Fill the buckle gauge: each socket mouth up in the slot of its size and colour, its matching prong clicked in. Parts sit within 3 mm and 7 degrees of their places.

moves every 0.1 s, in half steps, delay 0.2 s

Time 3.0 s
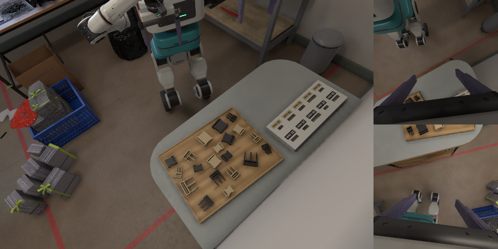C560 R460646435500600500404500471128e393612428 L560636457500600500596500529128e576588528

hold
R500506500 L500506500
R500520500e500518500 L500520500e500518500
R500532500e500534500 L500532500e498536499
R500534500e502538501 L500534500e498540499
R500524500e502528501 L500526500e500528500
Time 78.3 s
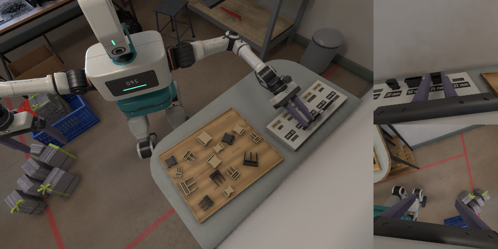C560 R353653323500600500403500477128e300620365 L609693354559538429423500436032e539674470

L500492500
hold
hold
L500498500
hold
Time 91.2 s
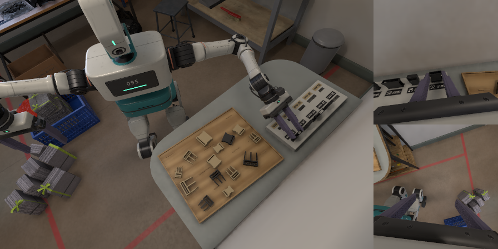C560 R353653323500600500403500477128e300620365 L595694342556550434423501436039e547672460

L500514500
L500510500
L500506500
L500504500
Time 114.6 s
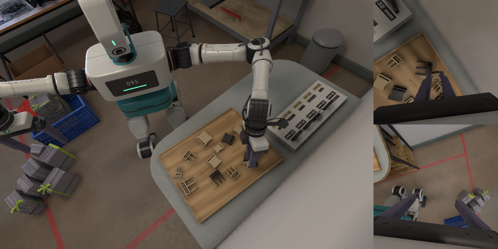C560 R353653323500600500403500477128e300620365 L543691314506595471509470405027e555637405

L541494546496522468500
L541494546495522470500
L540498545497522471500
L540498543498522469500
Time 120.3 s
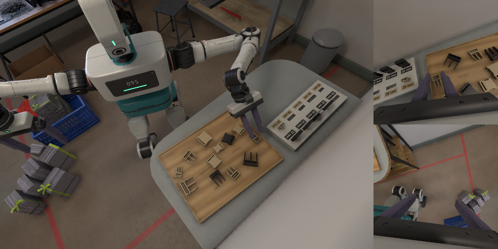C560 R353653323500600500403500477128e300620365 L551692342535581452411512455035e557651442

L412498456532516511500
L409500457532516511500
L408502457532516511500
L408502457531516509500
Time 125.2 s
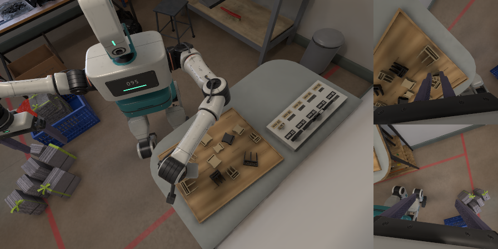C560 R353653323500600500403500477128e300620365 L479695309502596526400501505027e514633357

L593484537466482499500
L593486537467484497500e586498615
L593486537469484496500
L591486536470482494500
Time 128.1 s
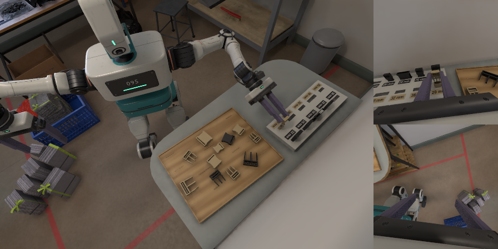C560 R353653323500600500403500477128e300620365 L583686356559539429423501437027e533675477

L498510499
L500510500
L500508500
L500508500
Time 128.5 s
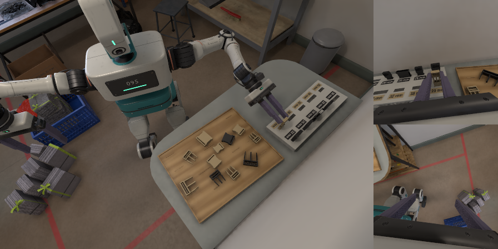C560 R353653323500600500403500477128e300620365 L583688356559539430423500436027e532676477

L500508500
L500506500
hold
hold
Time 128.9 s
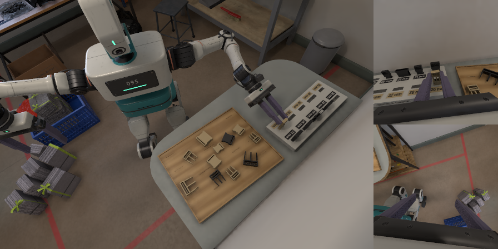C560 R353653323500600500403500477128e300620365 L583690356559539429423500436027e532676477

L500506500
L500512500
L500516500
L500516500
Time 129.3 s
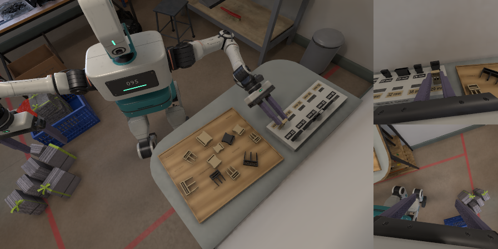C560 R353653323500600500403500477128e300620365 L583691356559539429423500436027e532677477

L500514500
L500514500
L500512500
L499512502502500501500
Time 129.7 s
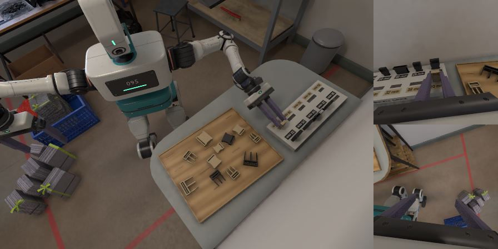C560 R353653323500600500403500477128e300620365 L582694356559539429423500436027e531678477

hold
hold
L500500500
L500492500
L500492500
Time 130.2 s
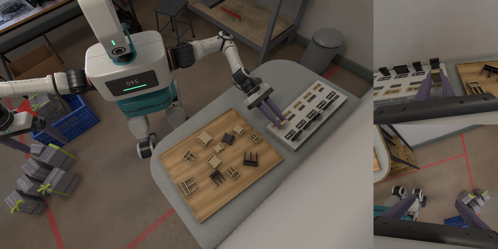C560 R353653323500600500403500477128e300620365 L582695356559538429423500436027e530679478

hold
hold
L500502500
L500506500500500500514
L500506500500500500508
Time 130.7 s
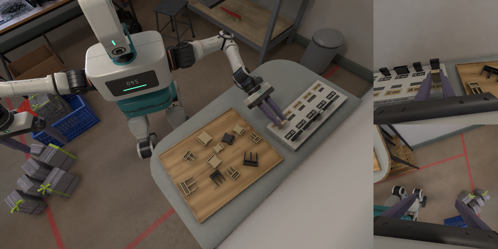C560 R353653323500600500403500477128e300620365 L582694356559540430423500436027e531677477

hold
hold
hold
hold
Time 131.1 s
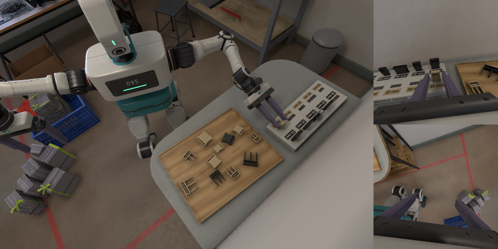C560 R353653323500600500403500477128e300620365 L582695356559540430423500436041e531678477

hold
L500500500500500500504
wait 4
L496490505
L492478509502502501500
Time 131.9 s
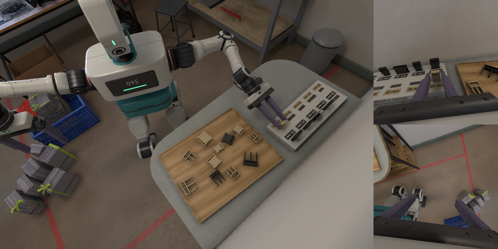C560 R353653323500600500403500477128e300620365 L582695356559540430423500436035e531678478

L490464513507506505500
L488450512511510509530
L482436512518514514500e523452497
L476426510522516516500e534458482
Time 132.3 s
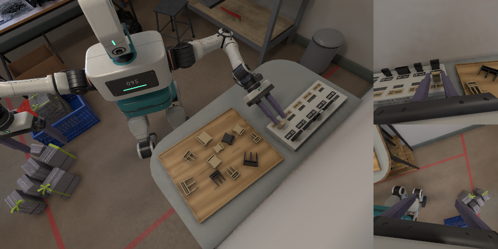C560 R353653323500600500403500477128e300620365 L581690358557542429422500437035e531674479

L470420500525520517500e549458460
L465420491526520515500e561460439
L461424479526520515500
L457430469528520516500
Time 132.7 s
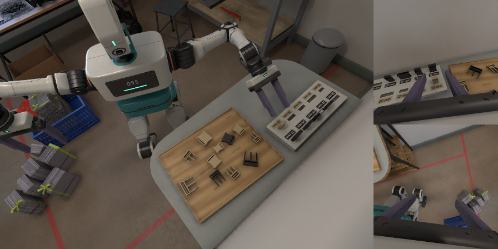C560 R353653323500600500403500477128e300620365 L576675360543559431415500447065e538664475

L454442455529520514500
L452456443528520512500
L455472437527520509500
L459486437526518506500
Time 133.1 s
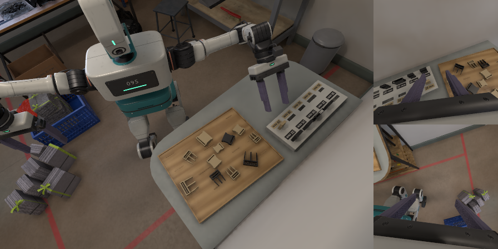C560 R353653323500600500403500477128e300620365 L567659354525576440408500462065e552653454

L468498447521514507500
L476504459516510504500
L488504477508504501500
L497502492
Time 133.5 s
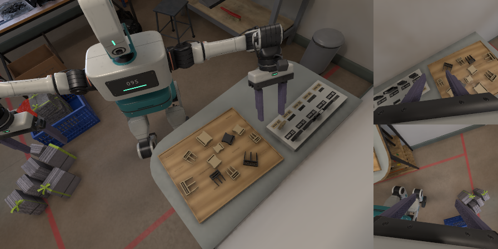C560 R353653323500600500403500477128e300620365 L558655342513586451404500474065e558645430

hold
hold
L499502497502502501500
L497512488506504500500
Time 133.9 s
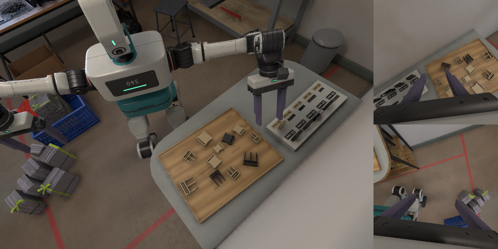C560 R353653323500600500403500477128e300620365 L556656338511589456403500476065e558643426

L492532473514510502500
L485556459525516502500
L475576450533522503500
L468590447538524503500
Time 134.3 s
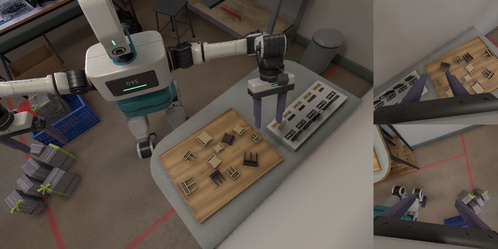C560 R353653323500600500403500477128e300620365 L555659335509591461402501480065e558643421

L464594452538524503500
L464590463534522501500e475504416
L468576473528518501500e476504438
L477552484517514501500e483506458
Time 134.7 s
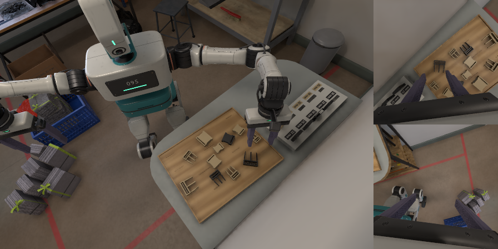C560 R353653323500600500403500477128e300620365 L550675326502599483400501496065e554643402

L488526493508506501500
hold
hold
hold
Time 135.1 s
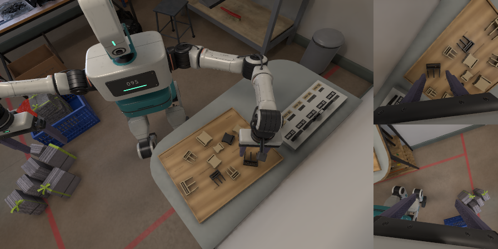C560 R353653323500600500403500477128e300620365 L543690321500600502400500508065e550644391

L501510492505504498500
L503522484512510498500
L505532478516512498500
L507534479517512496500
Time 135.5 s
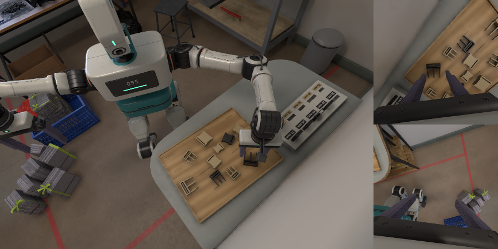C560 R353653323500600500403500477128e300620365 L544691320500600503400500509065e550644390

L505528483512510497500
L503520488510506498500
L502510494
hold
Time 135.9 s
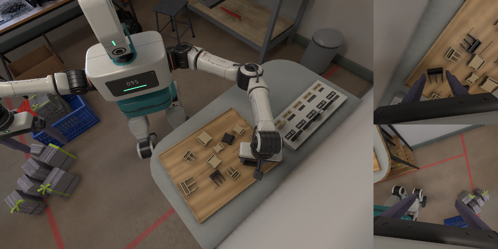C560 R353653323500600500403500477128e300620365 L544697316503599515402500518065e543645380

hold
L500510500
L499520502500502500500
L499526502
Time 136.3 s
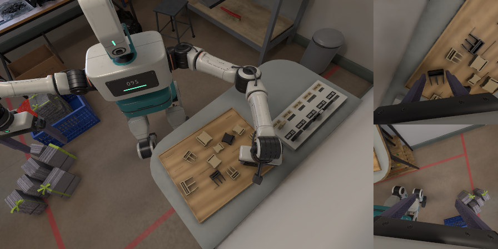C560 R353653323500600500403500477128e300620365 L545699315503598517402500519065e542645378

L500522500
L500516500
L500510500
hold
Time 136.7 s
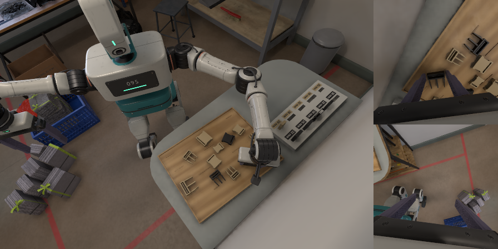C560 R353653323500600500403500477128e300620365 L545704315504598517402500520065e543647378

hold
L501500498500500500460
L500500500500500500460
L500500500500500500460
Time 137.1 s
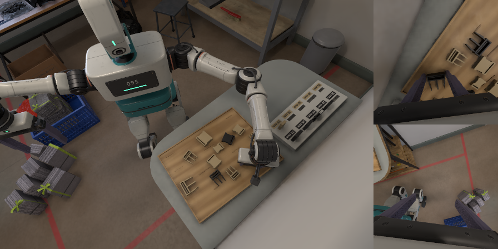C560 R353653323500600500403500477128e300620365 L545705315504598517402500520065e543648378

hold
hold
L500500500500500500490
L500498500500500500490
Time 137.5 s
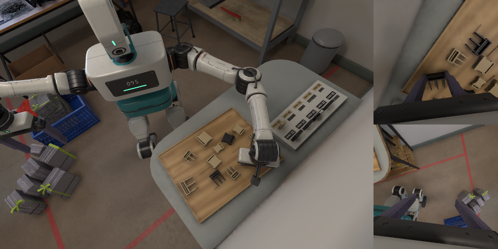C560 R353653323500600500403500477128e300620365 L545705315504598517402500520057e543648378

L500492500500500500490
L500484500
L498480499
L500480500
L500488500
